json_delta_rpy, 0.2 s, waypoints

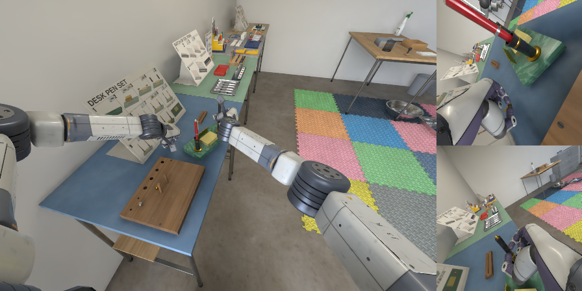R 799 153 896, 57 69 -44, 77 -64 0, 2, tips 17 34 107, 18 57 108, 6 44 64, -10 42 57, -22 42 52. L 659 349 803, 16 34 -93, -91 41 0, 1, tips 17 -34 106, 19 -57 107, 6 -44 66, -10 -41 59, -21 -41 53. Head 12 44. Camera 130 17 1350, 71 15 -69, 20 -98 0

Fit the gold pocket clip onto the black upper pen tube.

{"right": {"position": {"x": 0.2, "y": 0.0, "z": -0.5}, "rotation": {"roll": 0.0, "pitch": 0.1, "yaw": 0.0}, "grip": 0.01, "thumb": {"thumb_x": -0.2, "thumb_y": 2.0, "thumb_z": -1.1}, "index": {"index_x": 0.7, "index_y": -4.8, "index_z": -2.7}, "middle": {"middle_x": 0.0, "middle_y": -0.5, "middle_z": 0.8}, "ring": {"ring_x": -0.1, "ring_y": -0.7, "ring_z": 0.6}, "little": {"little_x": 0.3, "little_y": 0.0, "little_z": 0.0}}, "left": {"position": {"x": 12.6, "y": -13.3, "z": 13.3}, "rotation": {"roll": -6.7, "pitch": 3.3, "yaw": 1.8}, "grip": 0.00, "thumb": {"thumb_x": 0.1, "thumb_y": -2.8, "thumb_z": -1.4}, "index": {"index_x": 0.0, "index_y": 2.8, "index_z": -1.4}, "middle": {"middle_x": 0.0, "middle_y": 0.0, "middle_z": -0.1}, "ring": {"ring_x": -0.3, "ring_y": -0.2, "ring_z": -0.1}, "little": {"little_x": 0.5, "little_y": 0.0, "little_z": -0.2}}}
